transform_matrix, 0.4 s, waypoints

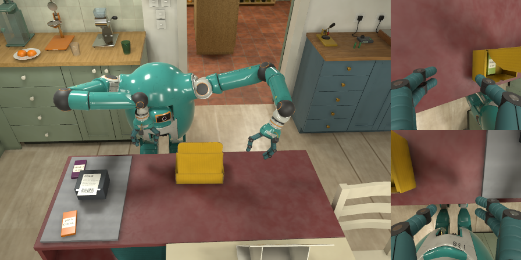R 328 -42 132, 0 2 -100, 1 -100 -2, 68, tips 0 -43 145, 12 42 147, -12 42 147. L 433 461 152, 15 -41 -90, -10 -91 40, 68, tips 0 43 145, 12 -42 147, -12 -41 147. Base. Camera 1412 144 1113, -76 3 -64, 4 100 0
right matrix: 1.000 0.014 0.001 0.328 0.014 -1.000 0.021 -0.042 0.001 -0.021 -1.000 0.132; gripper: 0.068; thumb: 0.000 -0.043 0.145; index: 0.012 0.042 0.147; middle: -0.012 0.042 0.147
left matrix: 0.984 -0.098 0.146 0.433 -0.031 -0.913 -0.406 0.461 0.173 0.395 -0.902 0.152; gripper: 0.068; thumb: 0.000 0.043 0.145; index: 0.012 -0.042 0.147; middle: -0.012 -0.041 0.147
base: 0.000 0.000 0.000

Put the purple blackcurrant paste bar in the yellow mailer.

right matrix: 1.000 0.031 0.003 0.335 0.031 -0.999 0.013 -0.208 0.004 -0.013 -1.000 0.140; thumb: 0.000 -0.043 0.146; index: 0.012 0.043 0.147; middle: -0.012 0.043 0.147
left matrix: 0.984 -0.098 0.146 0.433 -0.031 -0.914 -0.404 0.461 0.173 0.393 -0.903 0.152; thumb: 0.000 0.044 0.145; middle: -0.012 -0.042 0.147
